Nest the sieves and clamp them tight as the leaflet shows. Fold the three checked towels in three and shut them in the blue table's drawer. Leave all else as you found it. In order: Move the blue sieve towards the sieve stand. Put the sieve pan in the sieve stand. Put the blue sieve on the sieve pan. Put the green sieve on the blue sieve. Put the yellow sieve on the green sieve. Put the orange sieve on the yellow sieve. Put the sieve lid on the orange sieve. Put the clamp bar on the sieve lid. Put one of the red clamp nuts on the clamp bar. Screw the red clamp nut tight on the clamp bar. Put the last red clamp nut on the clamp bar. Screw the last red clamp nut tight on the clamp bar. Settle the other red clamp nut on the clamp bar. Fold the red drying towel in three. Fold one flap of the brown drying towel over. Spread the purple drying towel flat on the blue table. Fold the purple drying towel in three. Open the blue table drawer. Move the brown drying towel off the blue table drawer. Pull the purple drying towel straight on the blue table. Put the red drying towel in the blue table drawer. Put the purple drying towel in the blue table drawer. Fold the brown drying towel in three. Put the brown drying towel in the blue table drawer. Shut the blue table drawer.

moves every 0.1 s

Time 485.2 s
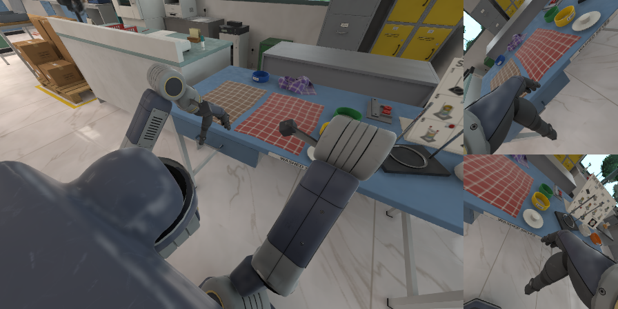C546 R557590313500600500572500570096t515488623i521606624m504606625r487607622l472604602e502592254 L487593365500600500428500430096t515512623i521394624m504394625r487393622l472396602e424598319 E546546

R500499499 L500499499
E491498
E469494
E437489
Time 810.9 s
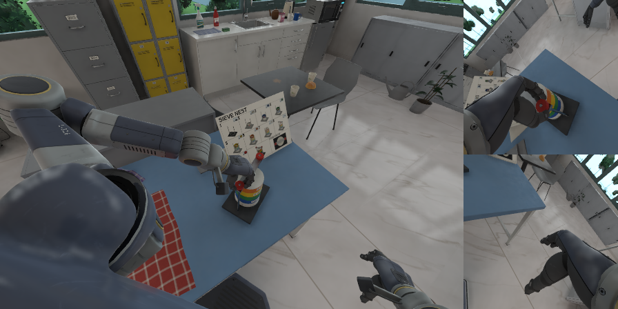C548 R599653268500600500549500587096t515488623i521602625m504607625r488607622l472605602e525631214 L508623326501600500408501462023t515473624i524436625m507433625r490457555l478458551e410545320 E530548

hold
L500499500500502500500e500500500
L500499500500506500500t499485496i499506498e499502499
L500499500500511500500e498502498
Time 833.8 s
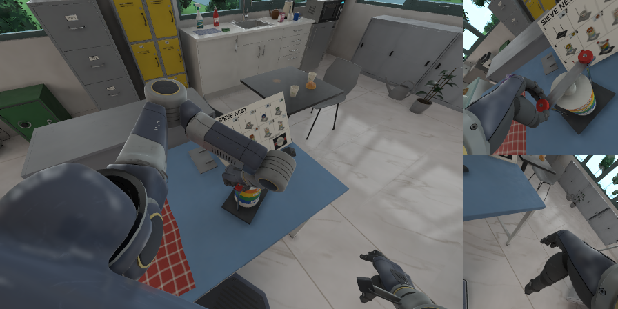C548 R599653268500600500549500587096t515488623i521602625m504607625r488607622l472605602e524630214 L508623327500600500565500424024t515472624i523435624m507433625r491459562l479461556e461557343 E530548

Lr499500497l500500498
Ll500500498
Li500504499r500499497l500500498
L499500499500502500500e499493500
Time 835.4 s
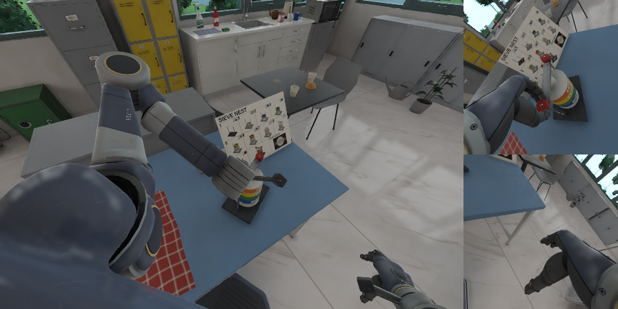C548 R599653268500600500549500587096t515488623i521602625m504607625r488607622l472605602e525630214 L508623327500600500490499400023t517472624i523435625m505434625r490457556l478459551e443543339 E530548

L500499499501510500500e483507498
L500499499501506500500i499505499
Lt495484495
hold
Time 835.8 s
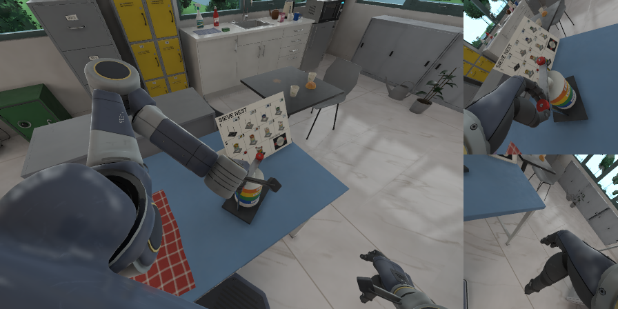C548 R599653268500600500549500587096t515488623i521602625m504607625r488607622l472605602e525631214 L508623327500600500477500403023t517472624i523435625m506433625r490457556l478459551e439545338 E530548

hold
Lt496478493i499508498m500511496
Lt498467486i498514495m499517493r500500501
L500500500500500500500t499464483i498516494m499518491
Lt499462483i498517494m500520491r500499500
L499499500
hold
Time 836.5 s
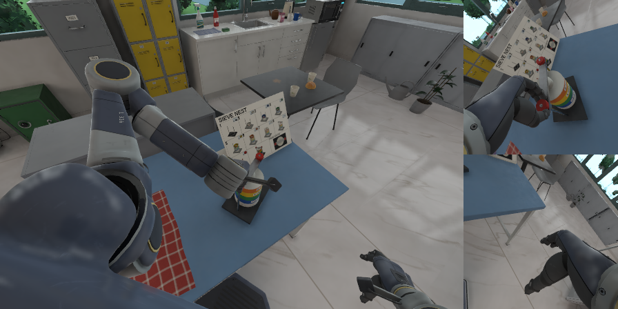C548 R599653268500600500549500587096t515488623i521602625m504607625r488607622l472605602e525631214 L508623327500600500477500403021t517471624i524437624m506434625r490457556l478459551e439545338 E530548

hold
L499499500500502500500
L499499500500504500500
L499499500500508500500e486506495
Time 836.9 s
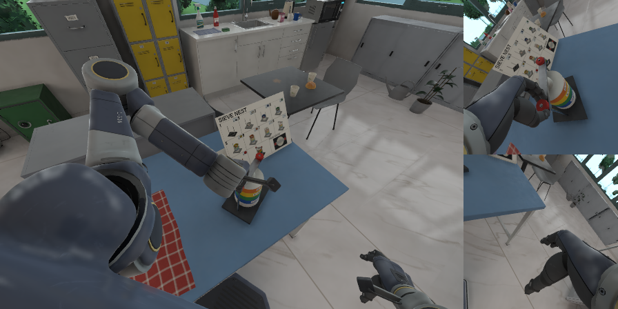C548 R599653268500600500549500587096t515488623i521602625m504607625r488607622l472605602e525631214 L508623327500600500476500403021t517472624i525437624m506434625r490457556l478459551e438545338 E530548

L499499500500512500500e477511493
L499499500501515500500
L499499499501516500500
L499499499500516500500t498462482i497514495e476503487
